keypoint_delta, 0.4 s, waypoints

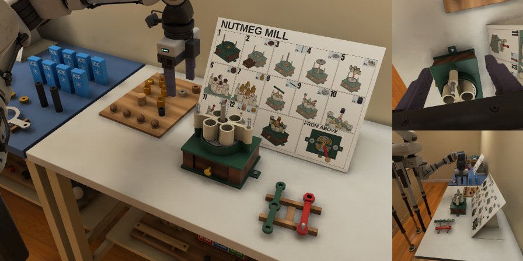R -42 460 804, 1 100 0, 48 0 88, 77. Base. Camera 645, -1 60 80, 100 1 0

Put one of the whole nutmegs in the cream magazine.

R430567555500501500500501500 B500500500
